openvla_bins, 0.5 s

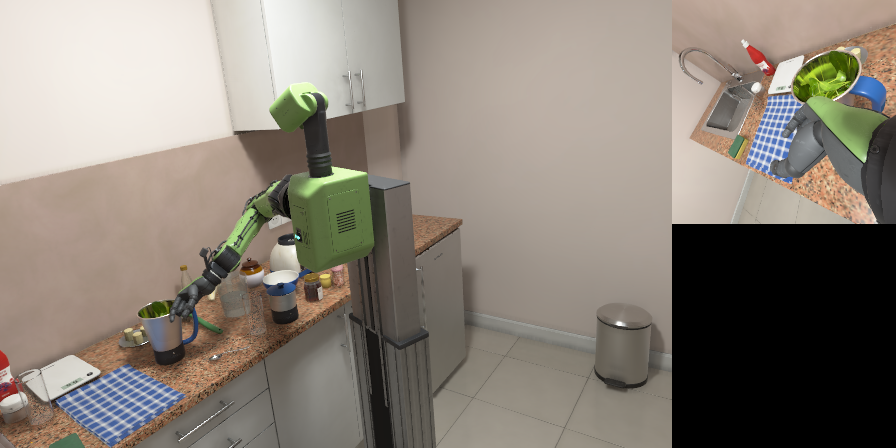R -463 271 1462, -15 69 -71, -79 35 51, 26, tips 15 18 124, 15 75 125, 6 43 75, -10 41 66. Base. Camera 1703, -11 -95 -29

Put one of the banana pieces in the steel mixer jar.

44 110 177 167 147 164 77 128 128 128 128 128 128 128 128 128 128 127 128 128 128 128
